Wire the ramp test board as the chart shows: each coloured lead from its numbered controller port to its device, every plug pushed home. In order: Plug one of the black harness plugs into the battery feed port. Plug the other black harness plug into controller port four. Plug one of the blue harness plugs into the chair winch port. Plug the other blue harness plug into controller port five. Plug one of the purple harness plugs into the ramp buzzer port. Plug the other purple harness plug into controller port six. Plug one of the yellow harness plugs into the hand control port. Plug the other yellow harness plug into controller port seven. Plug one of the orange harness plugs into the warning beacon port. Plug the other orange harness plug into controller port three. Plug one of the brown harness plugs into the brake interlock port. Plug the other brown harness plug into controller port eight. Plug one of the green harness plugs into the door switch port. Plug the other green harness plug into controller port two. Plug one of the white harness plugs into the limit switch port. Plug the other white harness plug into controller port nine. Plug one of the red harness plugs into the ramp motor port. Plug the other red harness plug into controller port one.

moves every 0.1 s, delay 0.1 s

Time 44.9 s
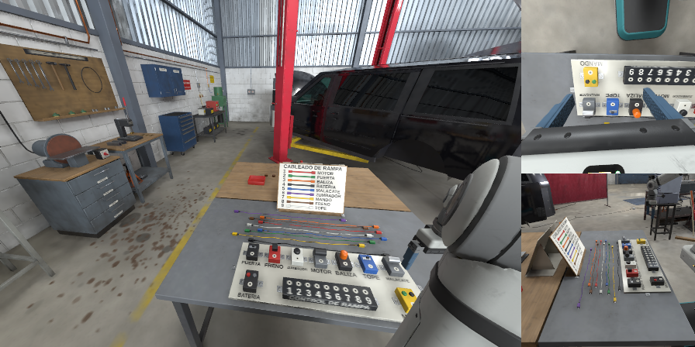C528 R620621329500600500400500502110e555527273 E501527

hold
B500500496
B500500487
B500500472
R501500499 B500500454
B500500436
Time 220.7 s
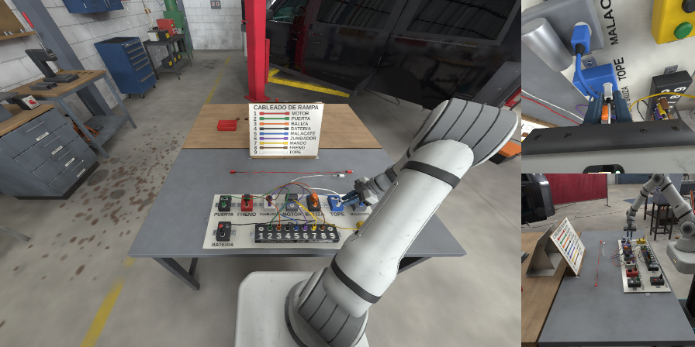C547 R593661359446584510481500402018e582542309 E500546

R511450514499500498500
R507446521499499494500
R506454529498498485500
R506469536495496472500
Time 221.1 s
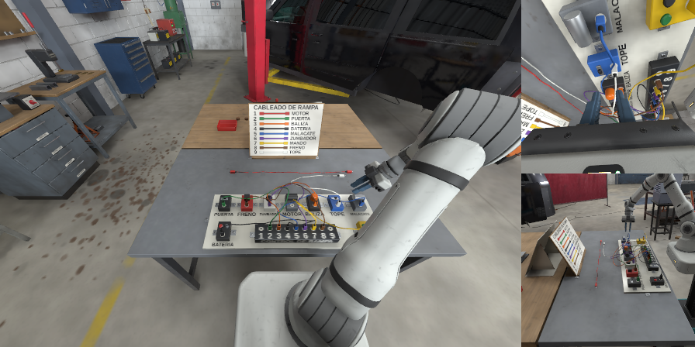C547 R597642364449586509482500402024e577536304 E500546

R507485542494496461500
R508493547494495454500
R509498548495494451500
R509499550496494450500
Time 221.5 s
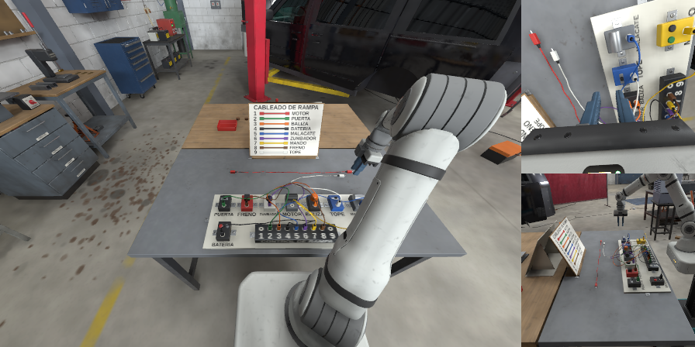C547 R600633380495600500487499401024e563532308 E500546

R508506548497494453500
R508517544499495459500
R510534538500495467500
R512549531500496474500
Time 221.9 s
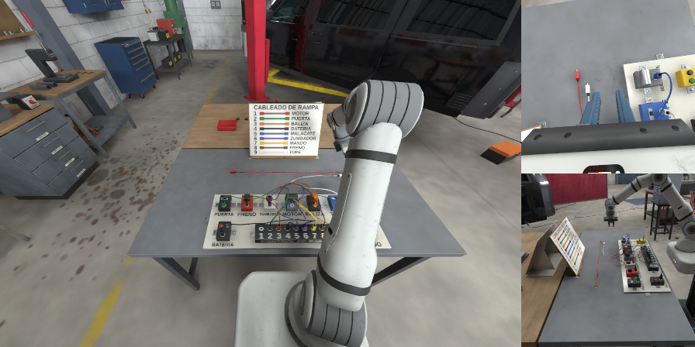C547 R604635399556583496494499400024e552539323 E500546

R512558526499497480500
R512560524500498483500
R510552519500498487500
R507539513500498491500
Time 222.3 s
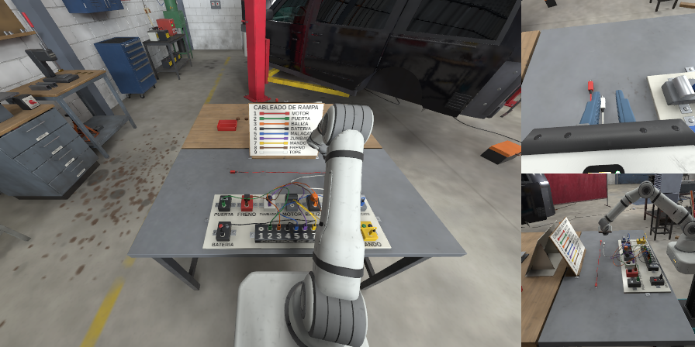C547 R609658412580560498498500400024e551564345 E500546

R504523506500499494500
R502510502
hold
hold
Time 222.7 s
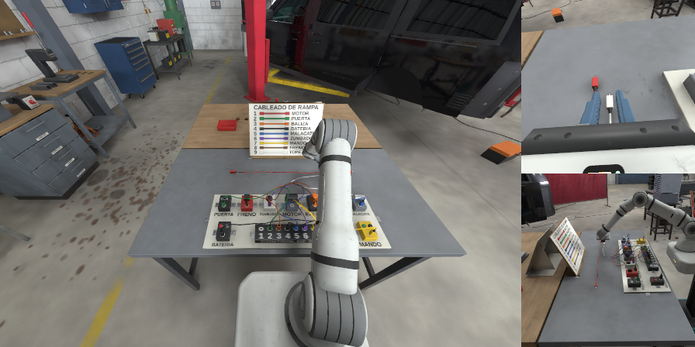C547 R611667414584554499499500400024e551570348 E500546

hold
hold
R501503500
R503507500500501500500
R504513500
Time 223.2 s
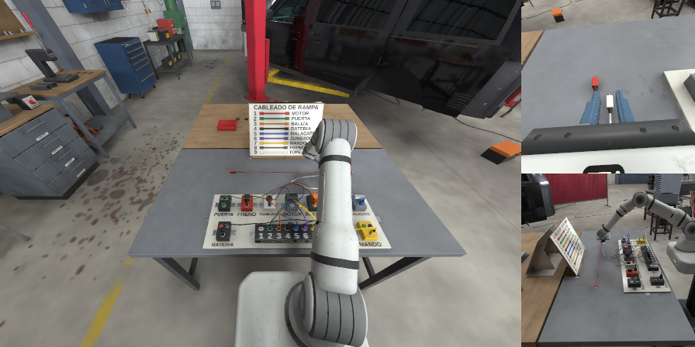C547 R611667415584555499499500400024e551571349 E500546

R505517499500502500500
R506520499500502500500
R506519499500503500500
R505516500
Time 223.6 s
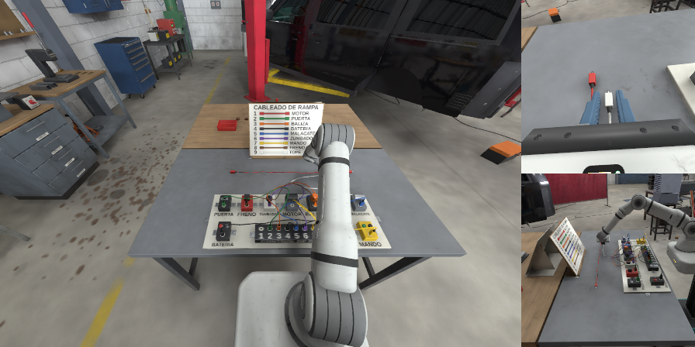C547 R613673414584554497496500400024e552576351 E500546

R503510500
hold
R500501499
R500500499500500500476
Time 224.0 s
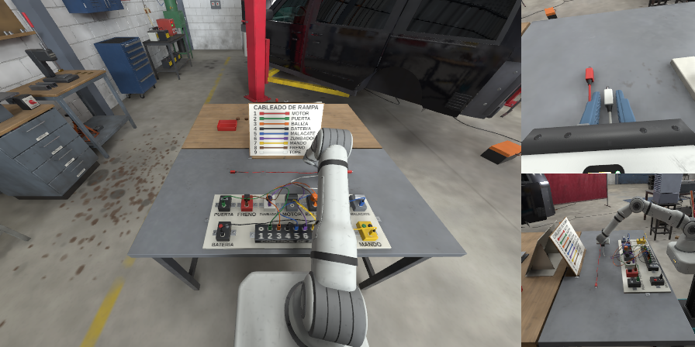C547 R614678414584554495495500400024e553580352 E500546

hold
hold
hold
hold
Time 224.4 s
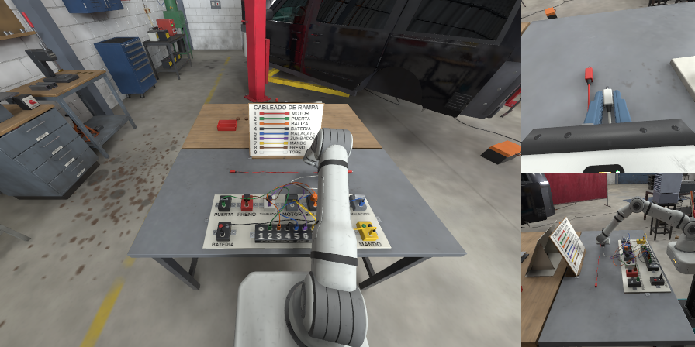C547 R614678414584554495495500400014e553580352 E500546

hold
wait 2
R499494500
R496487499500500501500
R491473496500500504500
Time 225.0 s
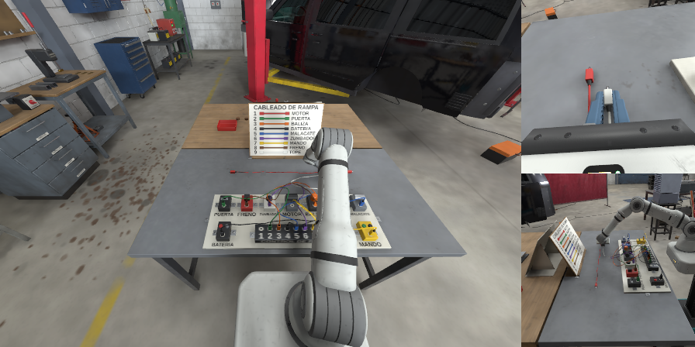C547 R614677414584555495495500400013e553580352 E500546

R485460493500500507500
R479447488501500512500
R474440484501500516500
R472436482500500518500
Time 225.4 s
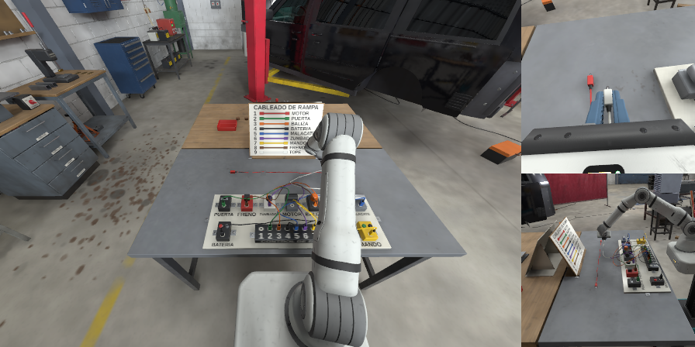C547 R607660411577564497495500400013e551565345 E500546

R471438480500500519500
R472448472500500522500
R474460462500500525500
R477477448500500529500
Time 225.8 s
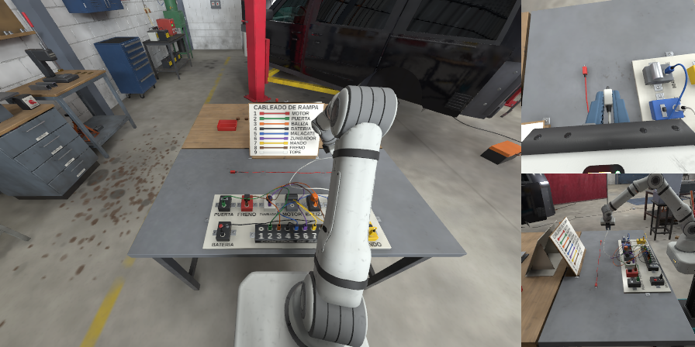C547 R594635399552585498496500400013e548538321 E500546

R479490437500500533500
R480499430500499536500
R480501429500499537500
R479502429500500536500
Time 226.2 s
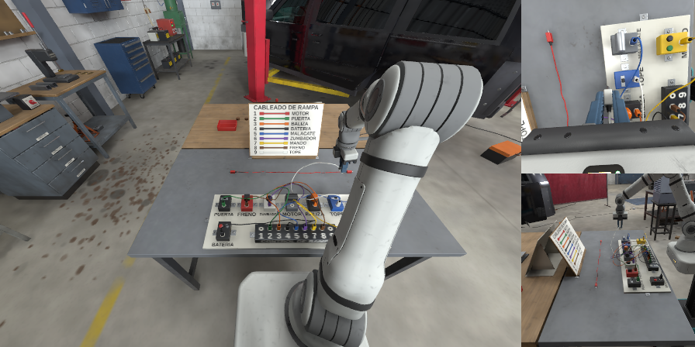C547 R587633376514599500497500400013e551527304 E500546

R478501430500500536500
R478502431500499536500
R480506435500499534500
R483518446500499526500
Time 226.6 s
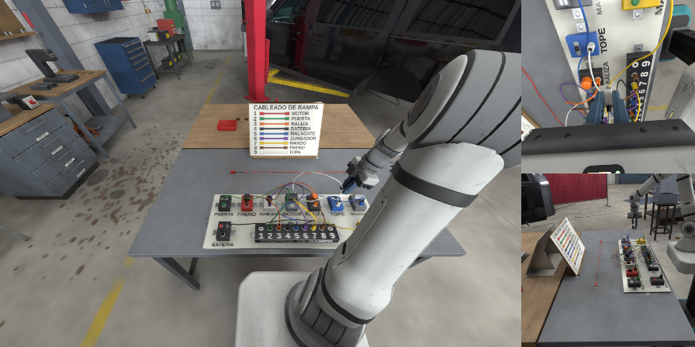C547 R578633348466594501498500400013e555522289 E500546

R487531459499499518500
R491543473499499510500
R495548484
R498540491
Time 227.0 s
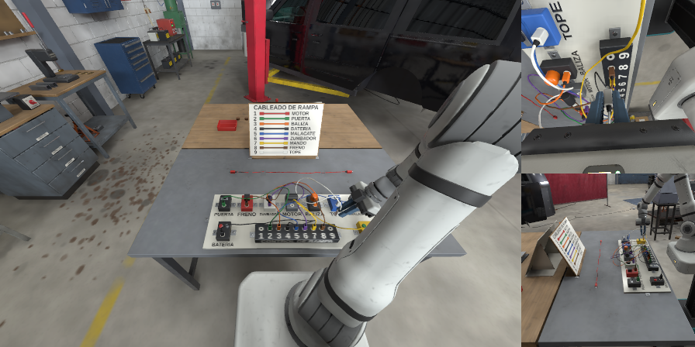C547 R573650333445584500499500400013e566526292 E500546

R498527494
R500513497
hold
hold
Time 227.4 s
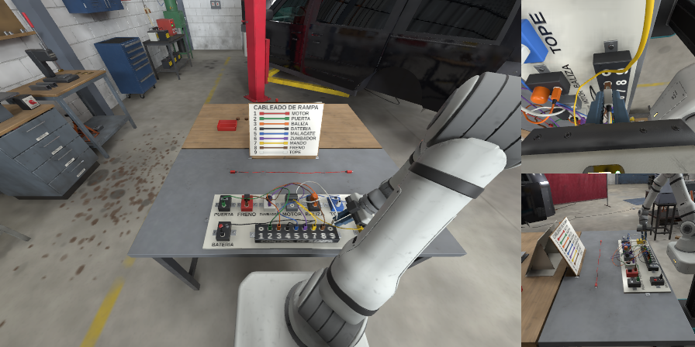C547 R573657331446584500499500400013e570529295 E500546

hold
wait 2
R500507500
R500514500
R500519500
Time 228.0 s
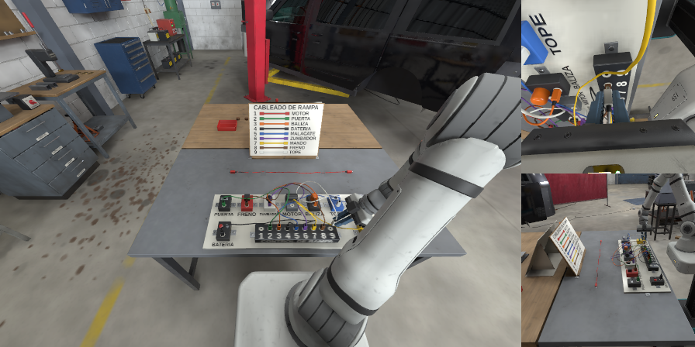C547 R573659331446584500499500400013e571529296 E500546

R500519501
R499516500
R500512500
R500510500
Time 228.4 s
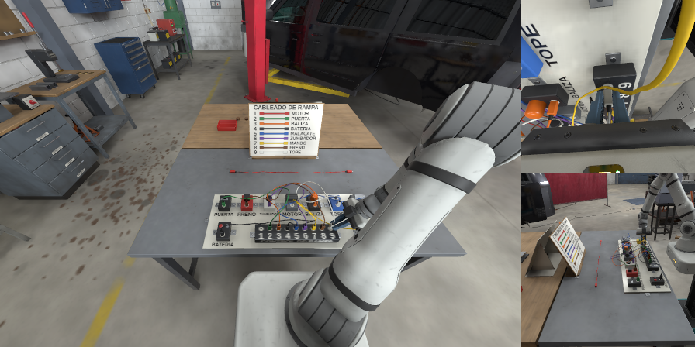C547 R573666331446584500499500400013e575533301 E500546

R500511500
hold
hold
hold
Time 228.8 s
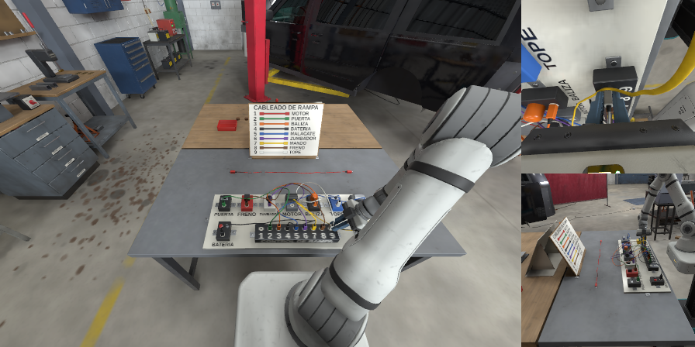C547 R573667332445583501499500400013e577535302 E500546

R499502500
R500499500
R500498500
hold
hold
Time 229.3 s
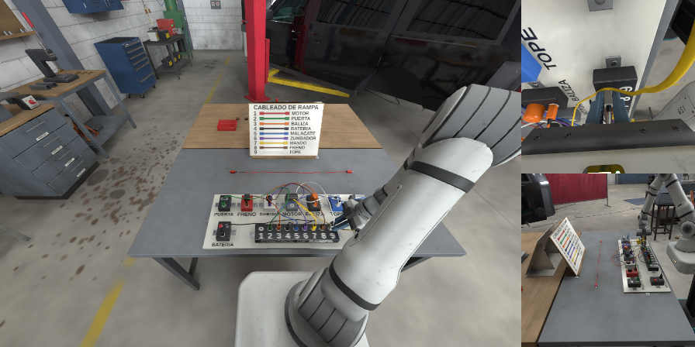C547 R573667331446584500499500400013e576534301 E500546

R500498500500500501510
R500498500500500501505
hold
hold
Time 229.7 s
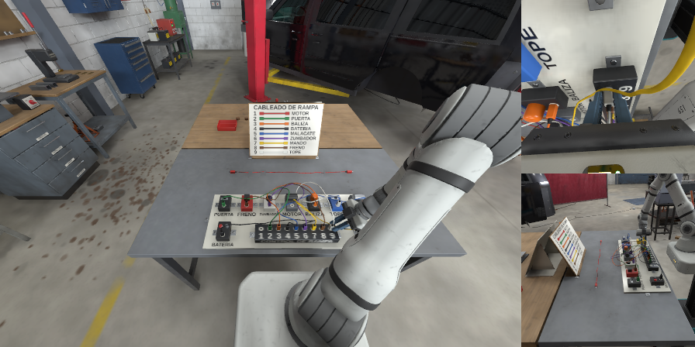C547 R573667331445584500499500400018e576534302 E500546

R501498500
R504495500
R508488500
R513479500
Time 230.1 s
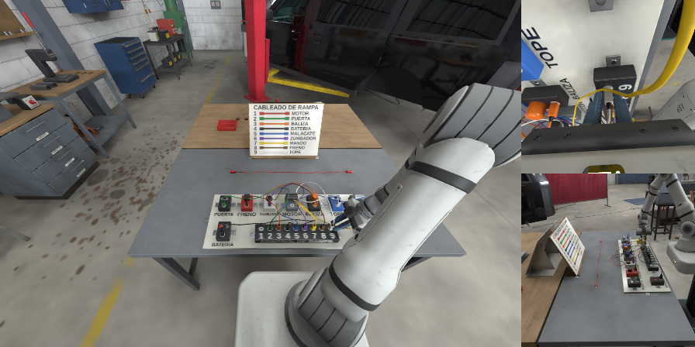C547 R574665331445584500499500400018e576534301 E500546

R515469502500500500506
R515460506
R514453512500500499500
R513447520500500497500
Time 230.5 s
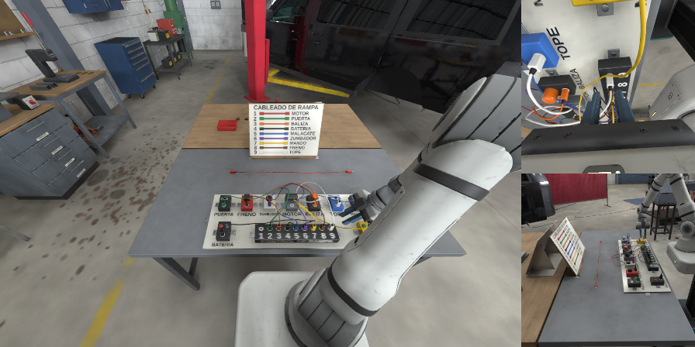C547 R580652333446584501499500400024e572529295 E500546

R514451530500500492500
R517464541500500484500
R522480552500500476500
R526491561500500470500
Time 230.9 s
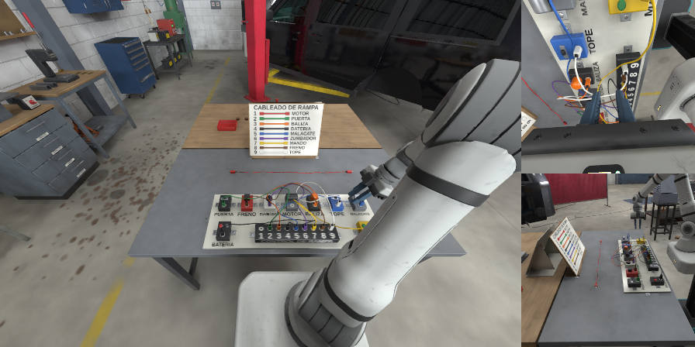C547 R586634346460592500499500400024e563524290 E500546

R527498565500500466500
R528500567500500465500
R527499567501499465500
R528499567501499464500
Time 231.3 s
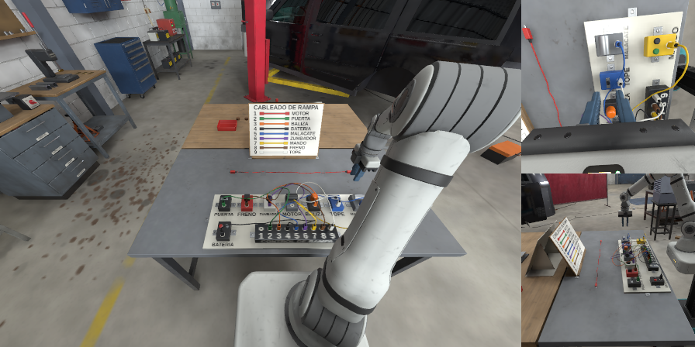C547 R598633372505600499499499400024e558526299 E500546

R527501566501499464500
R527503565501500465500
R526511559501500469500
R524524550501499473500
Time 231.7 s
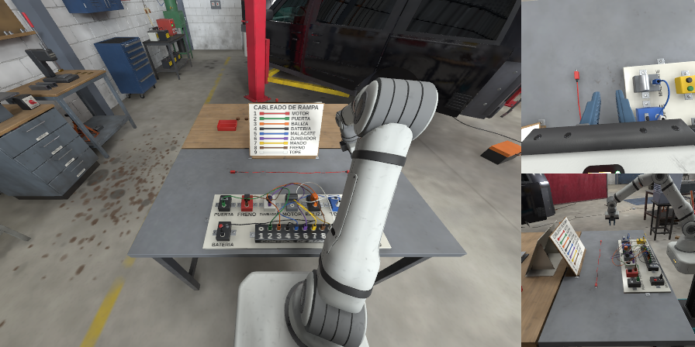C547 R609633398551586499499499400024e555536318 E500546

R522539540501499477500
R521550533501499481500
R519556528500499484500
R518556524500500485500
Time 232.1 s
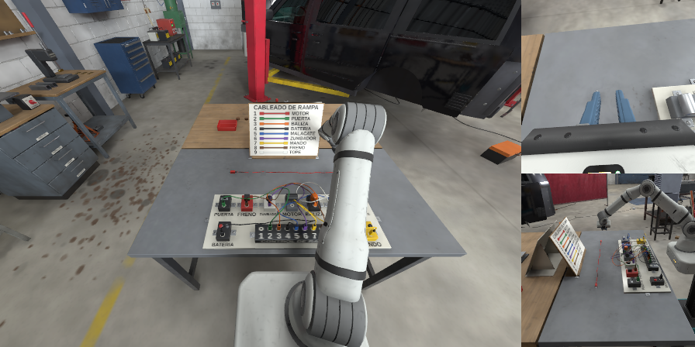C547 R618649414574568499499500400024e556554337 E500546

R515547520500500487500
R511534514500499491500
R507520507500499495500
R503509502
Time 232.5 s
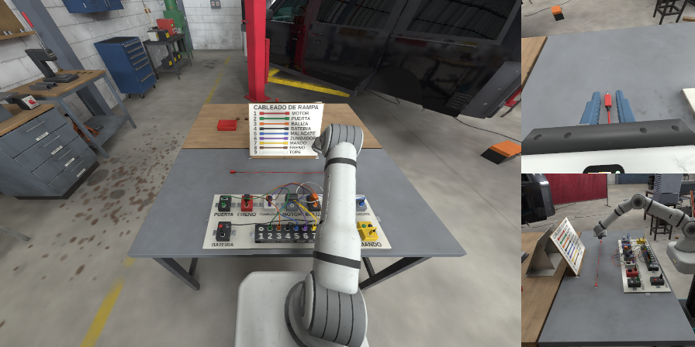C547 R623665422583556499499500400024e557575349 E500546

hold
hold
hold
hold
R501503499
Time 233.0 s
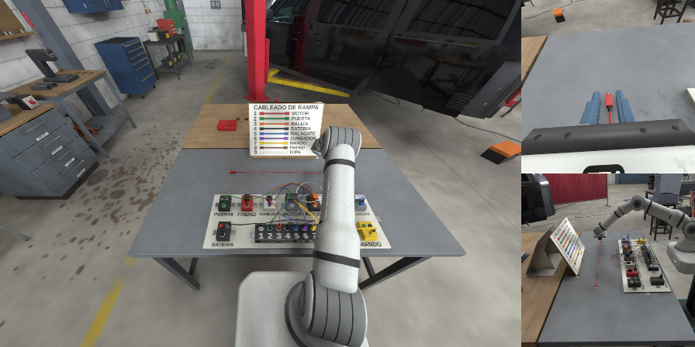C547 R623667422584555499499500400024e558578351 E500546

R503507499
R505513500500499500500
R507518500
R508520500500498500500
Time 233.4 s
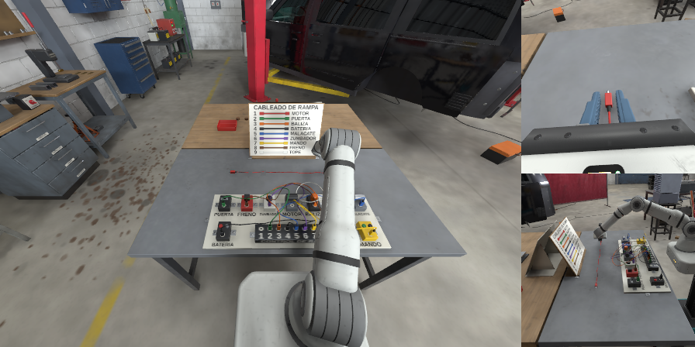C547 R625671422584555500500499400024e559581352 E500546

R508519500
R506515500
R504510500
R501505500500499500500
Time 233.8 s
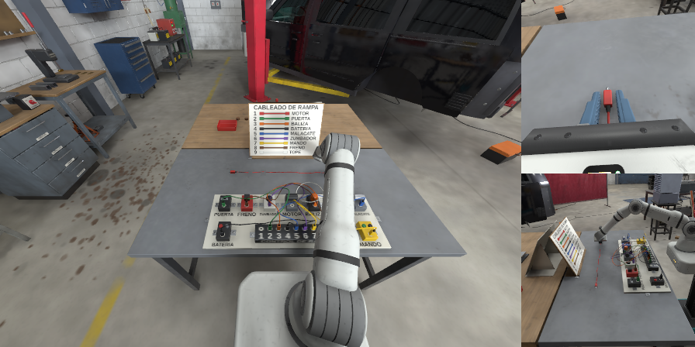C547 R628678422584555501501499400024e561585352 E500546

hold
hold
R500499500501500500476
hold
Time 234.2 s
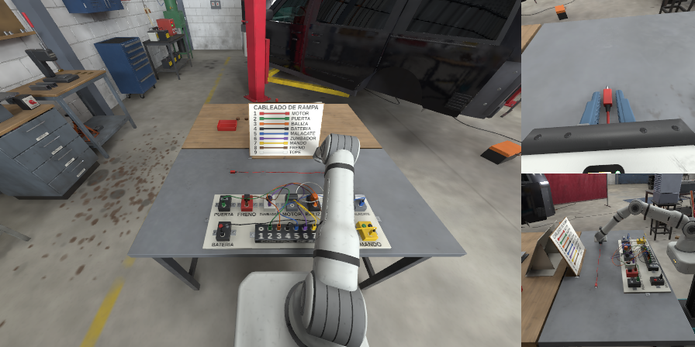C547 R628678422584555502502499400024e561585353 E500546

hold
hold
hold
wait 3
R499495500
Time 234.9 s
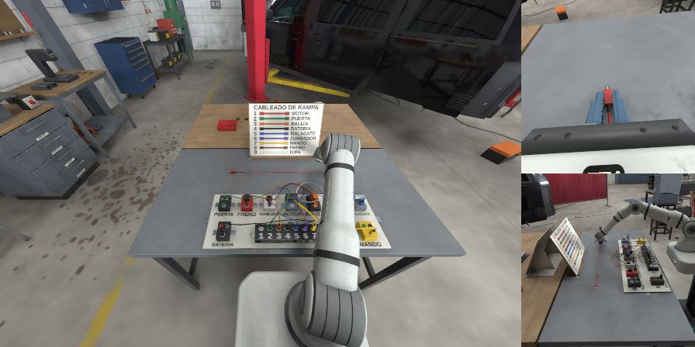C547 R628678422584555502502500400013e561585353 E500546

R496488499
R490474497500501503500
R483462494499501507500
R475450492499501511500
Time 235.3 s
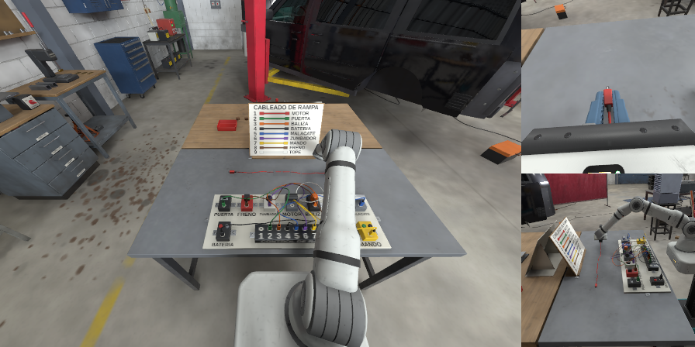C547 R625671421582557502502500400013e560581351 E500546

R469444489500502514500
R465441487500503516500
R463441486499503518500
R461447483499503519500
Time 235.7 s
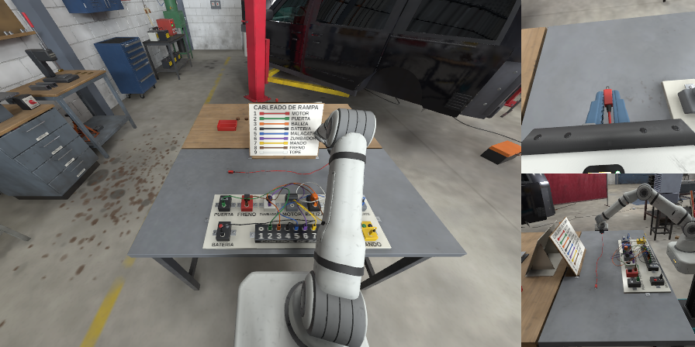C547 R612649417570572500500500400013e555560342 E500546

R459455478500503521500
R455471469500504525500
R450485462501504528500
R447496457501504530500
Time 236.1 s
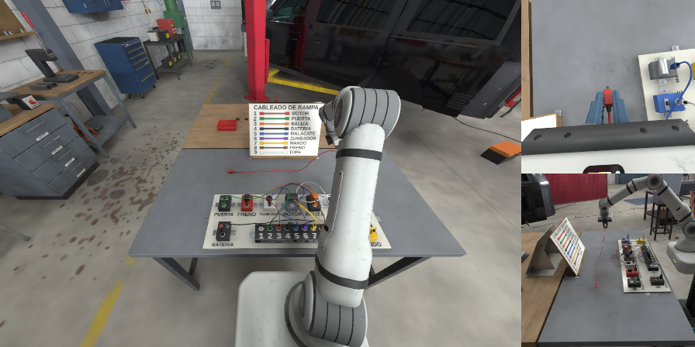C547 R595633407545590498495500400013e551543328 E500546

R445499454501504531500
R445501452501504532500
R444501453502505532500
R444501453503505532500
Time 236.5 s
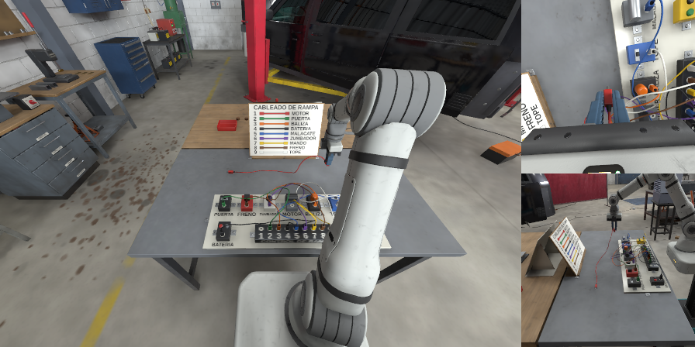C547 R572633389504600500490500400013e549531312 E500546

R444501453503504532500
R446503454503504531500
R449507458504503529500
R458519466503503523500
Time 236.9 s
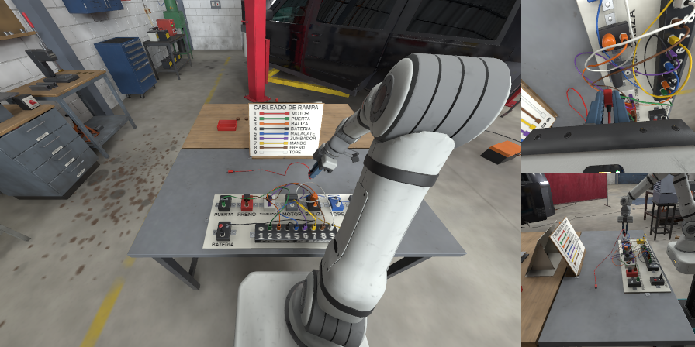C547 R550634371463593506484500401013e548524298 E500546

R468531474502502515500
R480543483501501508500
R488547489
R493539493
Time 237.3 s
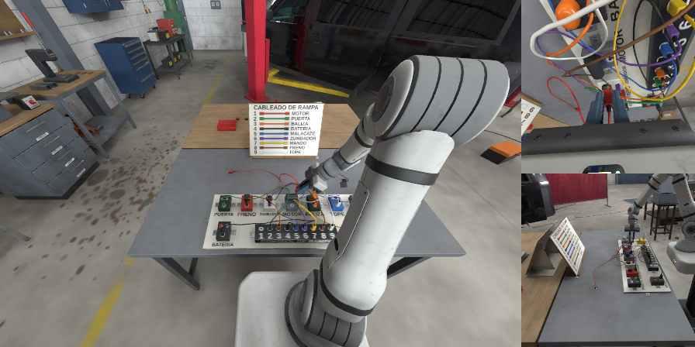C547 R538647361446584510482500402013e550525299 E500546

R496526496
R498512498
hold
hold
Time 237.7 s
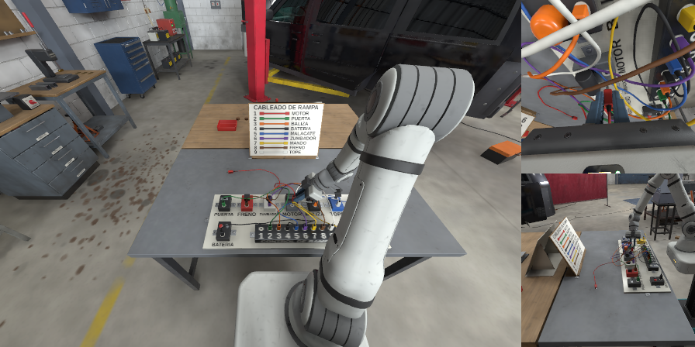C547 R537657360446584510482500402013e552529307 E500546

hold
R500500500
R500504500
R500511500
R501517500
R501519500
